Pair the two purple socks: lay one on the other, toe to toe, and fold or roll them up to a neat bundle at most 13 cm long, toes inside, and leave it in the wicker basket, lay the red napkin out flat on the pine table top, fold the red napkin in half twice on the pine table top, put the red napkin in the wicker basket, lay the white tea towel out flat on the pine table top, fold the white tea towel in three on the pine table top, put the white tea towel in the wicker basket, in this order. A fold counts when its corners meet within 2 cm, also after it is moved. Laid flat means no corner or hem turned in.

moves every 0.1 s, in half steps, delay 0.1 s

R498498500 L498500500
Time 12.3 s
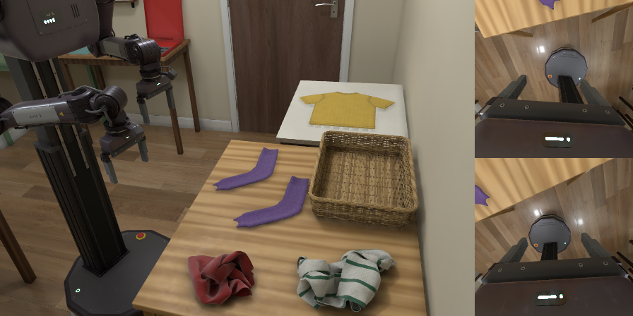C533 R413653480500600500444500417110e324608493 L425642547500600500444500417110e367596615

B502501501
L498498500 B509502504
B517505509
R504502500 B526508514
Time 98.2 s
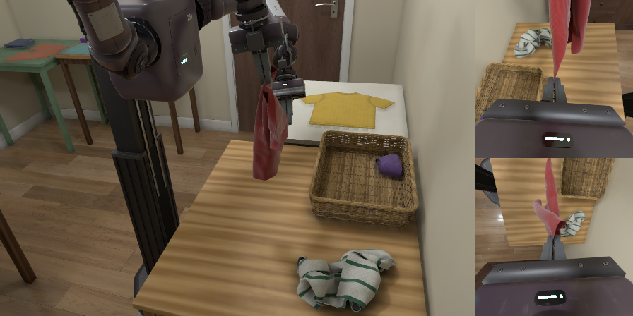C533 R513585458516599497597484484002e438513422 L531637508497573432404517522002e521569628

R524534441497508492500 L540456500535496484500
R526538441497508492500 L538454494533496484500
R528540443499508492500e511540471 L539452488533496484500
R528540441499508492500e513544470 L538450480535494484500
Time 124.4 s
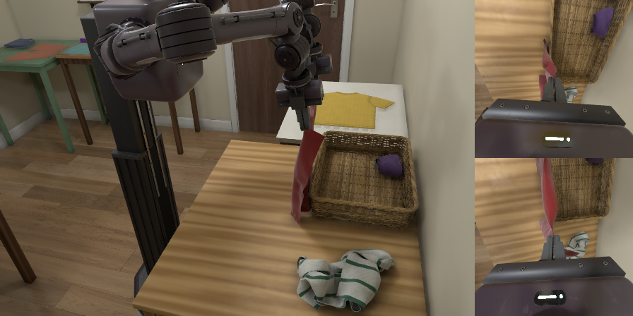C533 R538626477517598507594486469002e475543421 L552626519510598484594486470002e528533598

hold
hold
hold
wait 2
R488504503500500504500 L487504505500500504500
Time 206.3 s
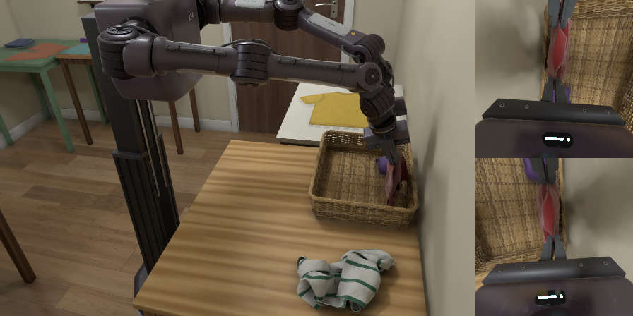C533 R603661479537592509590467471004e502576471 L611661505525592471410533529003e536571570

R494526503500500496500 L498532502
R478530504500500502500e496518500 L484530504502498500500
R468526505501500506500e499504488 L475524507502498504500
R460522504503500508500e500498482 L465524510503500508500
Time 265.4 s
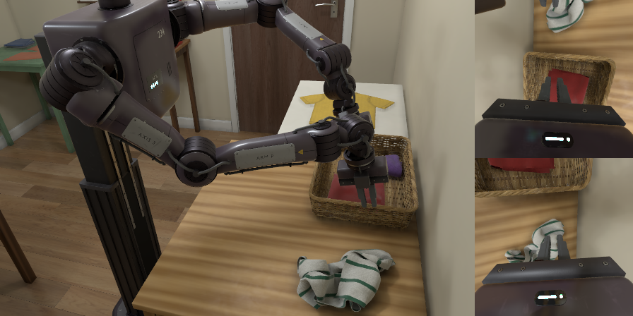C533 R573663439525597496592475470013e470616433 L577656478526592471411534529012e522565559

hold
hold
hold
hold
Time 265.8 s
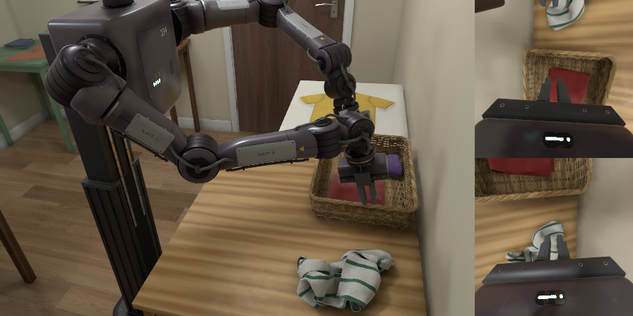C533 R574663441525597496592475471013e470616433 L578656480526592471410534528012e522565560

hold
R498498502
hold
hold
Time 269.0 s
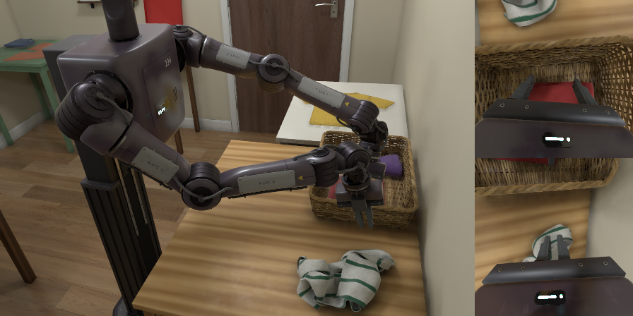C533 R574682440525597496592475471013e469634433 L579694478477588458412499547079e519603523

hold
L494496501500500500500
L492500501
L490508503
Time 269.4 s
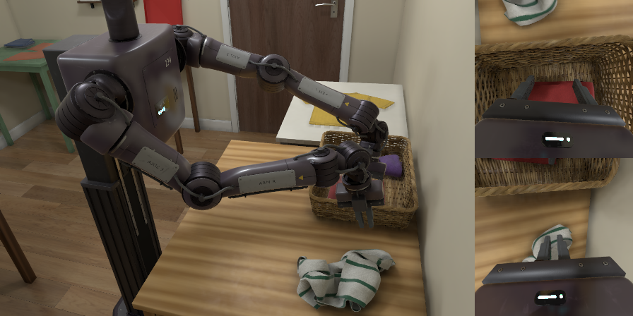C533 R574682440525597496592475471013e470634433 L580694478476588458412499547079e519603523

L490516503
L490522503
L492522501
L492516501e494518501
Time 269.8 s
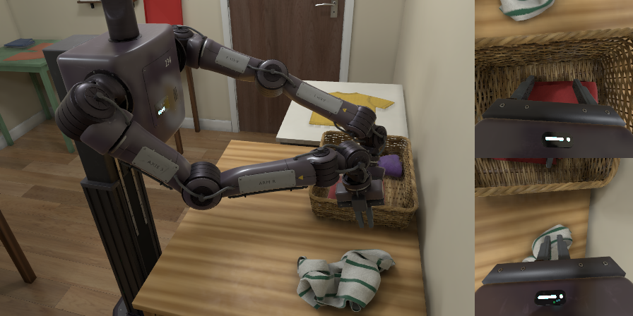C533 R574681440525597496592475471013e470634433 L579699479476588458412498547079e518606522

L490510501e499508506
L492504503e498506504
L492504503500498500503e498508502
L494504503e498508504
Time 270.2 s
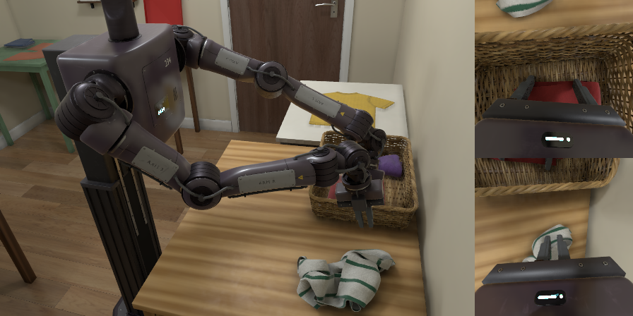C533 R574681440525597496592475471013e470634433 L579701478476588458412498547079e518608523

L496504502500498498505
L496504502502496498500
L496504502502496500504
L498504502500496500500
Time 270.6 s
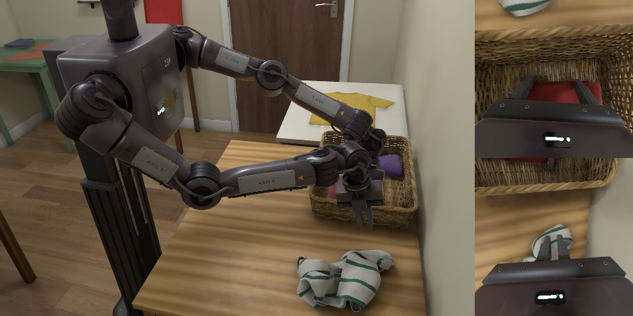C533 R574682440525597496592475470013e470634433 L580701478477588458411498545087e518607524

L496504502500496498504
L496504502500496498500
L496504500500496500503
L496504500502496500500e496510498
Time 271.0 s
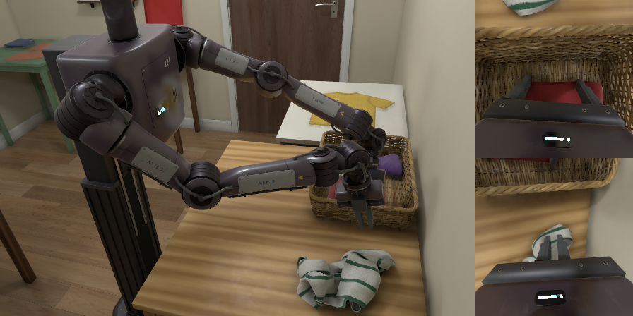C533 R574681440525597496592475471013e470634433 L581701478478587457410499543093e518608524

L496504502
hold
L494504501500498498500
hold
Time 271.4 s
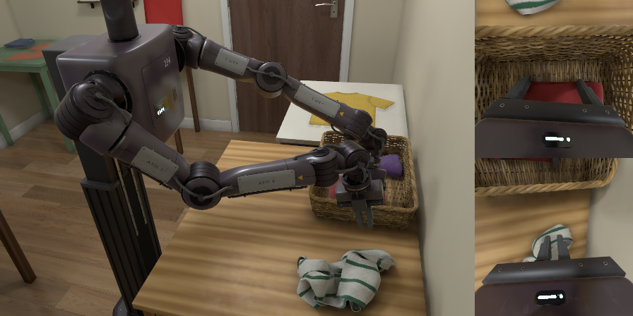C533 R574681440525597496592475471013e470634433 L581701478479588457409499541093e518608524

hold
hold
L494492503
L492480503
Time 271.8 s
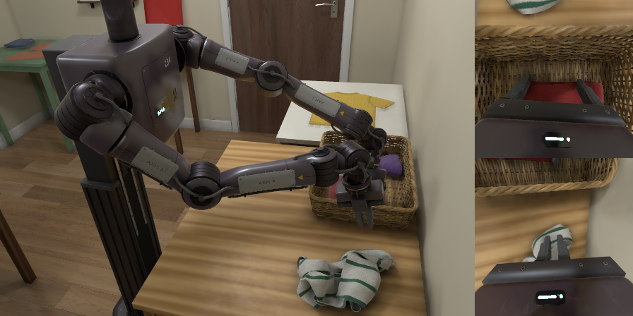C533 R574681440525597496592475471013e470634433 L581701478479588457409499541093e518608524

L494470501
L494462501
L492468501
L492478501
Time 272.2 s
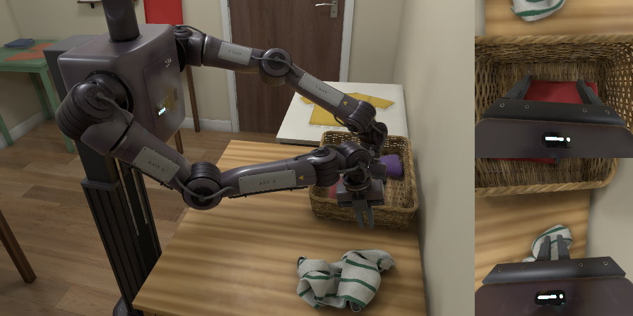C533 R574681440525597496592475471013e470634433 L581695478480588456409499541093e521600529

hold
hold
hold
hold
hold
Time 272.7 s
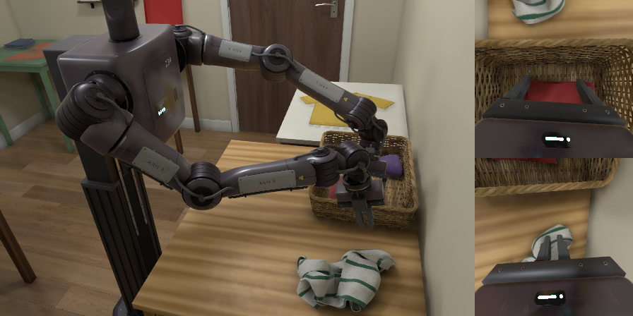C533 R574681440525597496592475471013e470634433 L581693478480588456409499541093e522598530

hold
L492496501
hold
L494496503
hold
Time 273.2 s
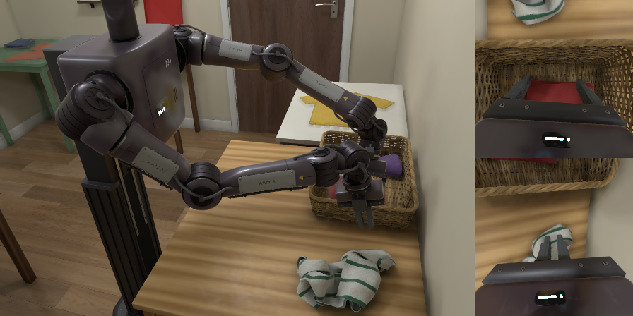C533 R574681440525597496592475471013e470634433 L581693478480588456409499541093e522598531

hold
hold
L492502501502502500496
L492506499502504500487
L492506499502504500500
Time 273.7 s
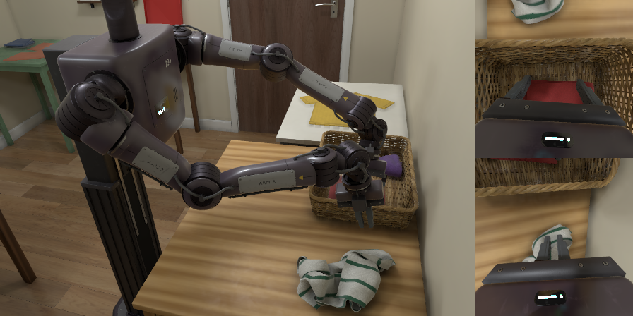C533 R574681440525597496592475471013e470634433 L581694479479588457409499541093e522598530

L490506499502504500480
L490510501502504500500
L490512501500504500484
L492512501500504500500
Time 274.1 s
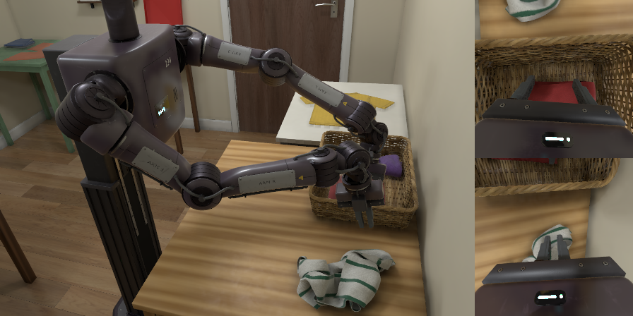C533 R574681440525597496592475471013e470634433 L580696478478588459410498544074e521600527

L492512501502504500500
L492514499
L492512499500500498500
L492508501
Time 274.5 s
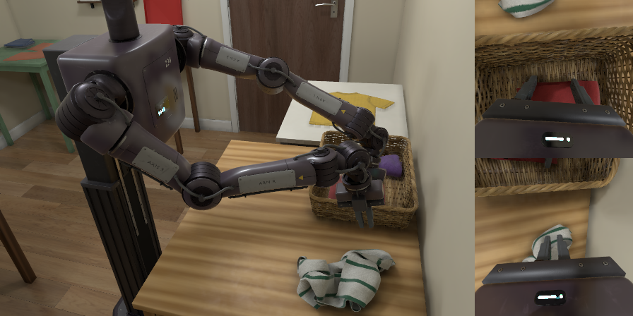C533 R574681440525597496592475471013e470634433 L580700478477589460412498547069e519606523

L492502503
hold
L490502503500498500505
L488502503500496500500
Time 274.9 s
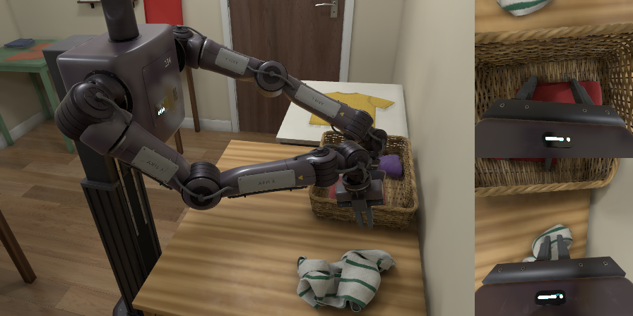C533 R574681440525597496592475471013e470634433 L580701478477589460412498547069e518607523

L486502503500496500508
hold
L486502501502496500508
hold
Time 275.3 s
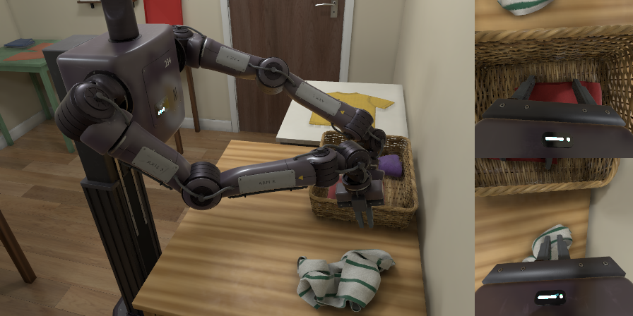C533 R574681440525597496592475471013e470634433 L579701478478588459411498545077e519605525

L488502501500496500503
L486502503
L488502503500498500500
L488502501500498500500
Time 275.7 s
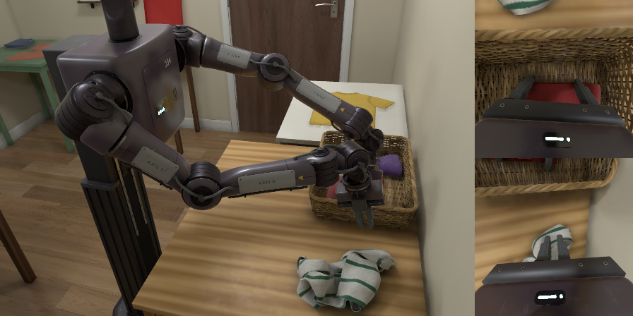C533 R574681440525597496592475471013e470634433 L578701478479589459409498542084e520603527

hold
hold
hold
L490492503
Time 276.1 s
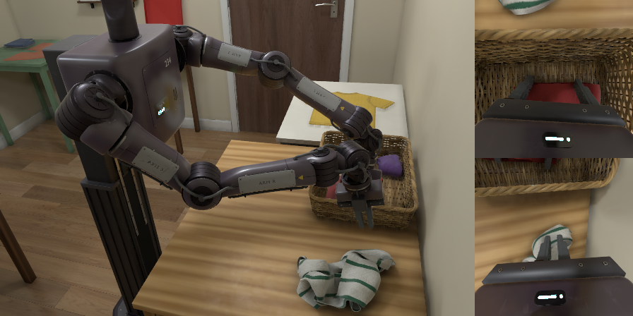C533 R574681440525597496592475471013e470634433 L578701478480589458409499542084e521602528

L492482503502498498490
L498472502503496494490
L500470504507494487473
L502474504514492478500
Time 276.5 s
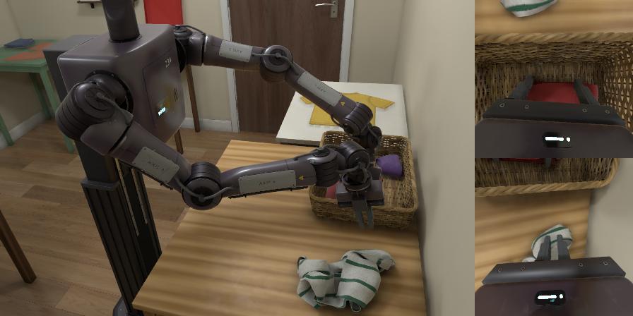C533 R574682440525597496592475471013e470634433 L578698479482589459409500540084e522598533

L505476506517490474463
L509478505517490472500
L511480505519488470460
L508480503519488470463
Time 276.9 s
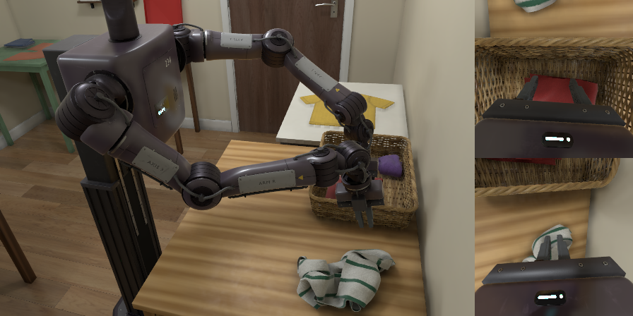C533 R574681440525597496592475471013e470634433 L580693480502595469407513535057e524589542

L508482503517490472471
L507486505512492479500
L504490502507496487500
L500494502503498494500
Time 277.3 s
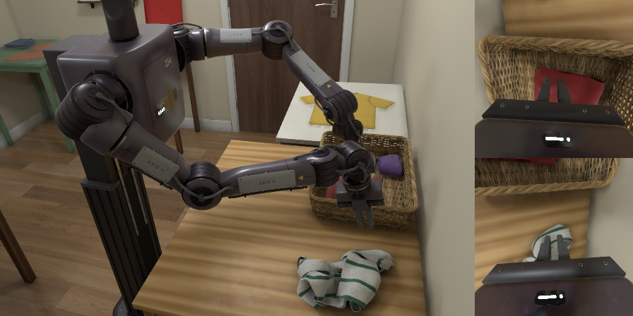C533 R574681440525597496592475471013e470634433 L582690481523596481409528530013e524585544

hold
L498498500
hold
hold
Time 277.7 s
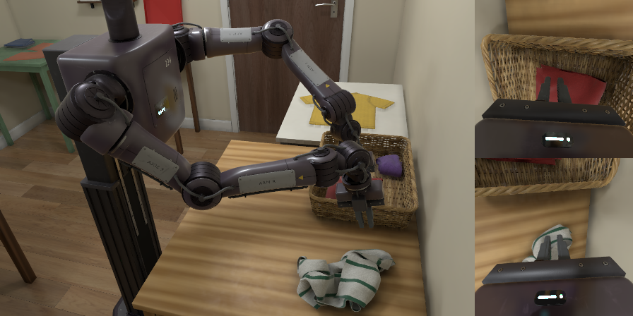C533 R574681440525597496592475471013e470634433 L583689481526595483409530529013e524584544

hold
L498500498
L500500498
hold
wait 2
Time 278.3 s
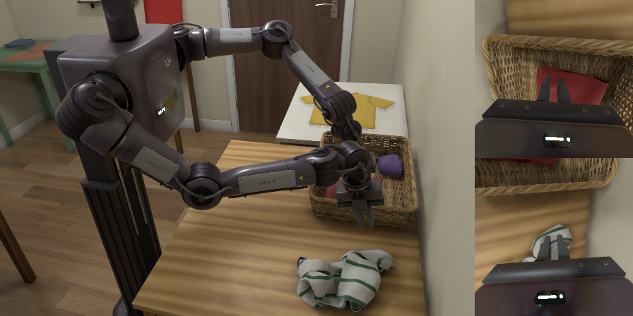C533 R574682440525597496592475471013e470634433 L583689481526595483409530529013e525584544

L485506508505500508500
L474516517510498517500
L466524524512498521500
L464528524514500523500
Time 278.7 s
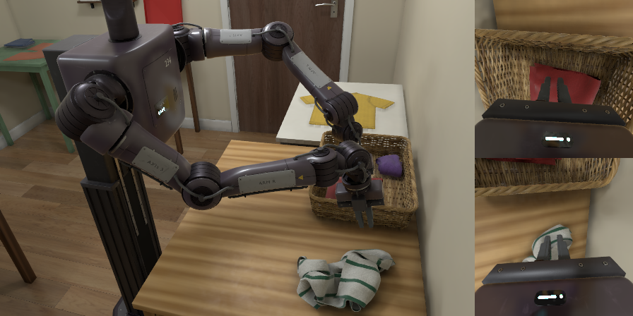C533 R574681440525597496592475471013e470634433 L580692483518598488407521530013e525585542

L470526521512500519500
L477524514507500513500
L487522507
L494518503502500502500
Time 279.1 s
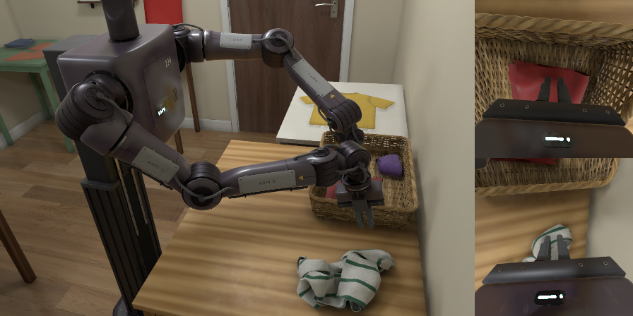C533 R574681440525597496592475471013e470634433 L574698487505600495405506531013e524589536

L496514500
L496508500
L501502506
L501498510
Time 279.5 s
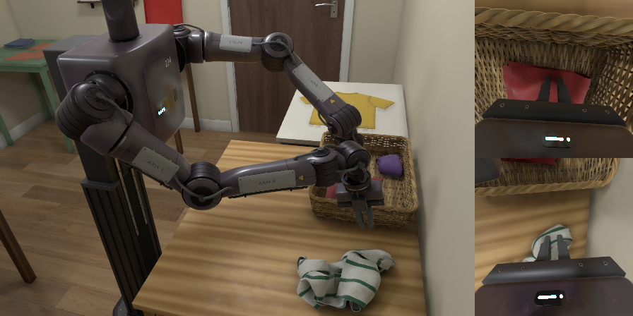C533 R574682440525597496592475471013e470634433 L574701488505600496405506531013e524591535

L501498514
L502498516
L502498516e498510504
L502496516e500512504
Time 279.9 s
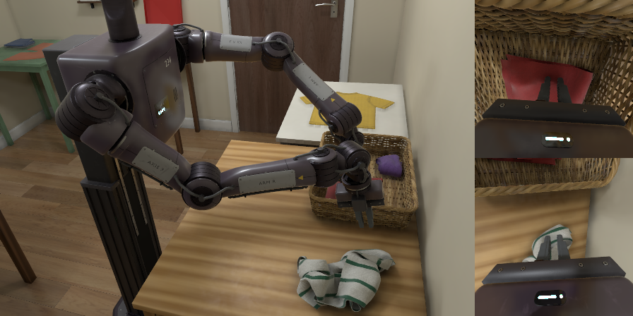C533 R574682440525597496592475471013e470634433 L575701491505600496405506531013e524591536

L499498512
L499496506500500500503
L498488500
L497478494498500500514
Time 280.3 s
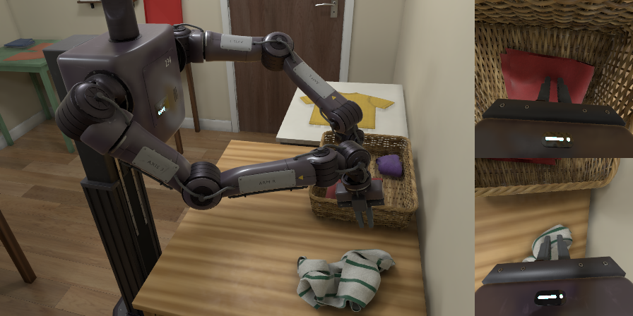C533 R574682440525597496592475471013e470634433 L576701493505600496405506531013e524592539

L498472482498500502500
L501470472496500502523
L502470460494500505500
L503472453494500505522
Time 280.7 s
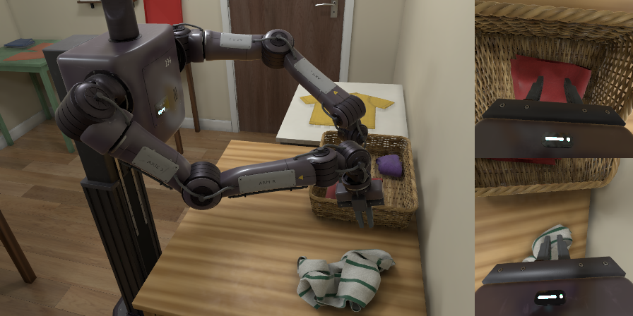C533 R574681440525597496592475471013e470634433 L577695488503600493405505531047e524590538

L503474453494500505500
L502478460494500505508
L499482470496500502500
L498488482498500500500
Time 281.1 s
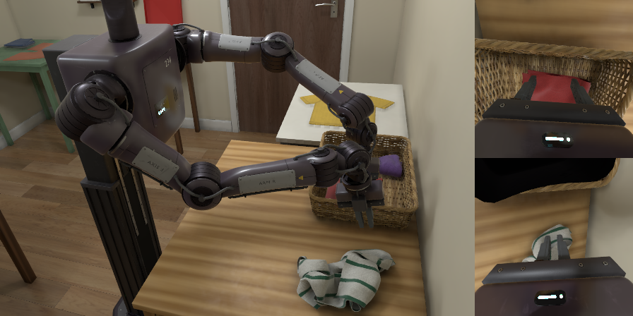C533 R574682440525597496592475471013e470634433 L578690479499599489405503531070e523590529

R496498500 L497494492498500500500
hold
hold
hold
hold
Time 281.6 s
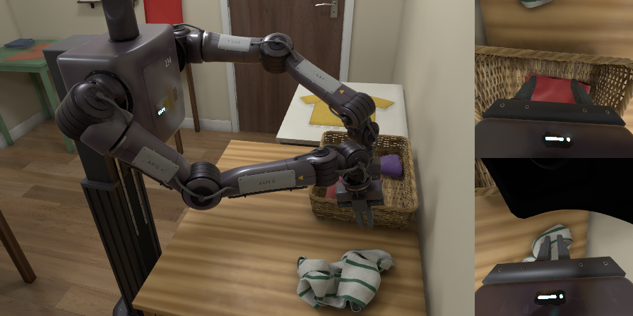C533 R574682440525597496592475471013e470634433 L578689477499599488405503531070e523590527

hold
L494498503
hold
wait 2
L503500506499500494490
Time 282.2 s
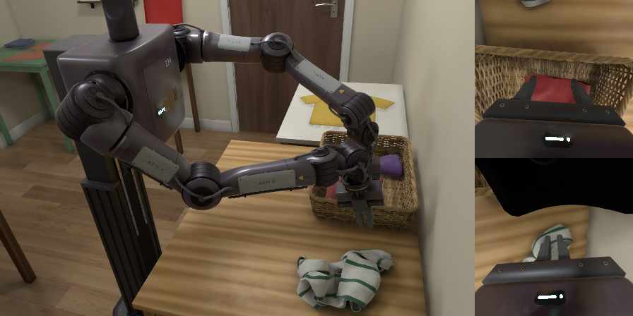C533 R574682440525597496592475471013e470634433 L578690477499599488405503531070e523590528

L511506507501500488476
L519508510501498486500
L521510510498498484462
L523512510498500482500
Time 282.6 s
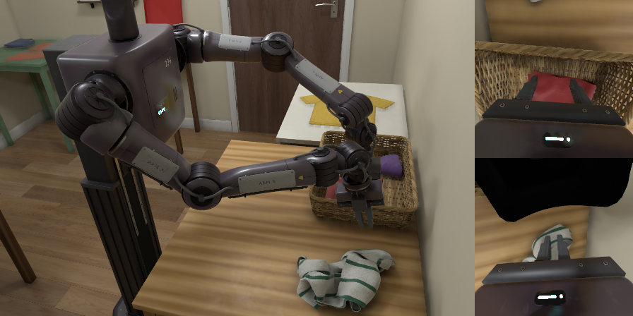C533 R574681440525597496592475471013e470634433 L581691478506599488405510530058e523590531

L523512512500500480475
L521510510500500482500
L521512508500498484494
L515514506501498486500
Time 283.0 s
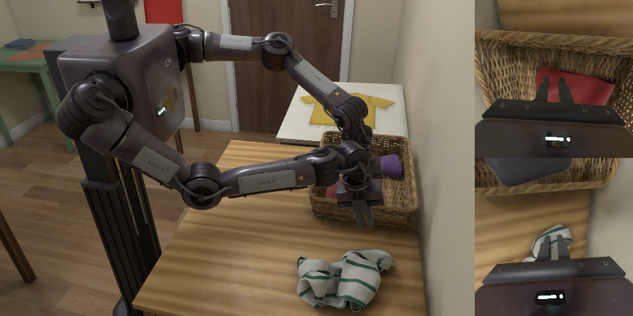C533 R574681440525597496592475471013e470634433 L587694481520597487407523530019e524591535

L509516505499500490500
L502518504
L500516502
L498512498
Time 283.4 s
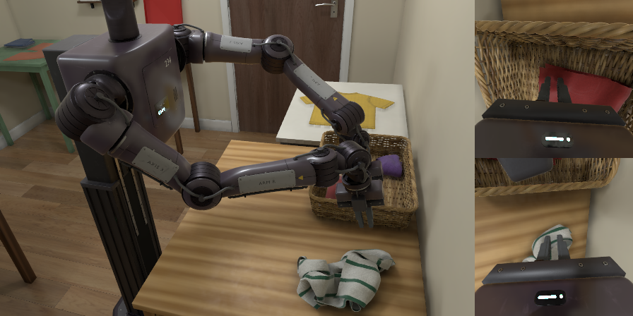C533 R574682440525597496592475471013e470634433 L590698482526596487409529530013e524594536

L496508498
L500502498
L506496497
L510496495
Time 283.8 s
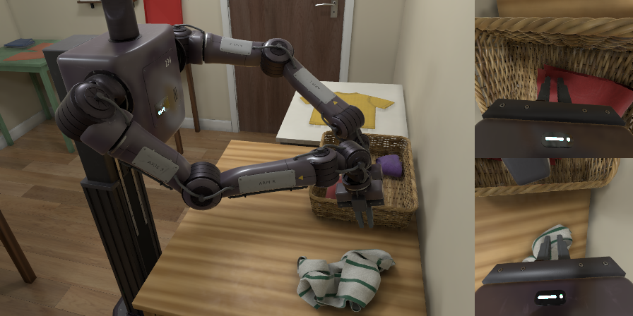C533 R574681440525597496592475471013e470634433 L590700482527596487409529530013e523595535

L512496495
L510492495
L506488497
L498480498
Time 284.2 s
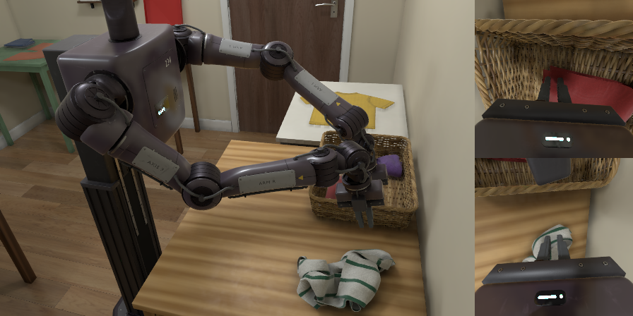C533 R574682440525597496592475471013e470634433 L593700480526596487409529530013e523596531

L486474498
L470472497e506472517
L458470498
L451470497
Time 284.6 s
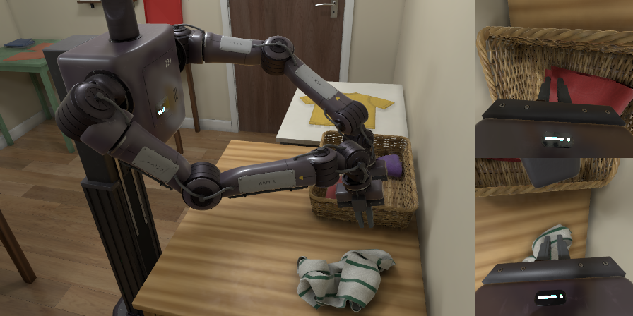C533 R574682440525597496592475471013e470634433 L591695480527596487409529530013e524592534

L453474497
L466482498
L478488498
L488494497
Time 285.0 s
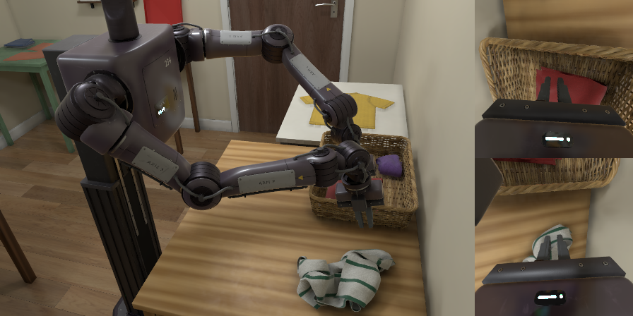C533 R574681440525597496592475471013e470634433 L582690479527595487409530530013e524587541

hold
hold
hold
hold
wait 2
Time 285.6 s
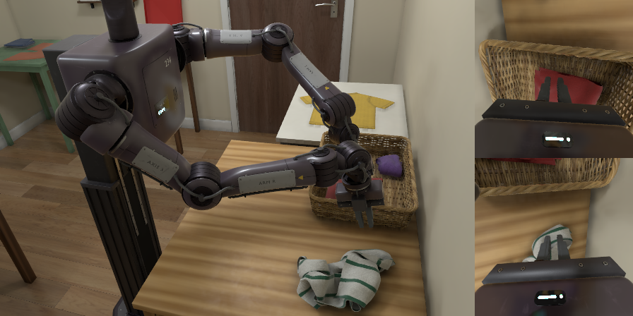C533 R574681440525597496592475471013e470634433 L581689479526596487409529530013e524586542

L498498498
hold
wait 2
L514508501498500498500
L528520499494502499500
